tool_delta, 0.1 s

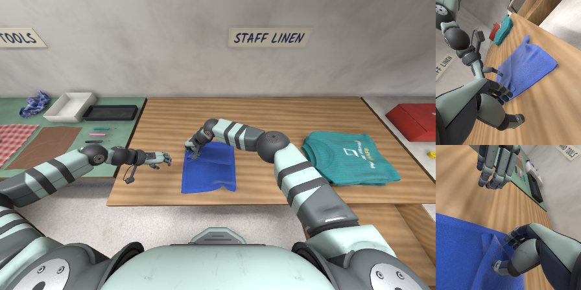R -123 654 407, 9 99 -6, -84 11 54, 43, tips 13 11 104, 18 67 105, 3 67 105, -11 68 102. L -255 628 318, 5 99 12, -92 9 -37, 39, tips 13 -14 105, 17 -65 106, 3 -65 105, -11 -66 102. Base. Head 0 55. Camera 1516, 0 82 57, 100 0 0

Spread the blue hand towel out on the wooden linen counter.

R500507511500500500501t500500500i500499500m500500500r500500500 L500499500500500500501t500500500i500500500r500500500 B500500500 E500499
